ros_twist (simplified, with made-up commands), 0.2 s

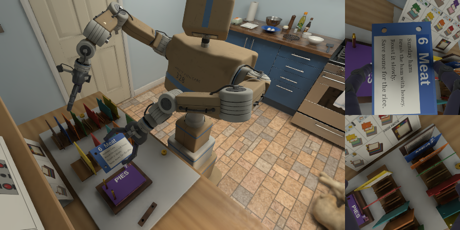R 570 -268 280, 45 -9 -89, -54 -82 -20, 126, tips 0 -92 135, 0 91 135. L 566 29 201, 67 -36 -65, 4 -85 52, 98, tips 0 58 146, 0 -56 147. Base. Camera 743 479 786, -55 -50 -67, -70 72 4

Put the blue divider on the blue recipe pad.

right_twist: {linear: {x: 0.116, y: -0.131, z: -0.085}, angular: {x: -0.37, y: -0.26, z: 0.71}}
right_gripper: {position: 0.126}
right_thumb: {thumb_x: 0.000, thumb_y: 0.000, thumb_z: 0.000}
right_index: {index_x: 0.000, index_y: 0.000, index_z: 0.000}
left_twist: {linear: {x: 0.051, y: 0.137, z: -0.109}, angular: {x: 1.00, y: 0.36, z: -0.21}}
left_gripper: {position: 0.083}
left_thumb: {thumb_x: 0.000, thumb_y: 0.000, thumb_z: 0.000}
left_index: {index_x: 0.000, index_y: 0.000, index_z: 0.000}
cmd_vel: {linear: {x: 0.000, y: 0.000}, angular: {z: 0.00}}
